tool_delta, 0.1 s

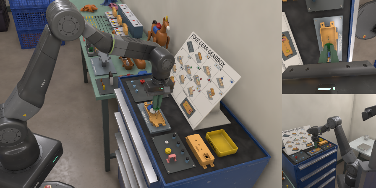R 109 684 793, 0 100 0, -95 0 -31, 7. Base. Camera 771, 4 62 78, 100 -6 0

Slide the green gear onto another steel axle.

R500500504500500500493 B500500500
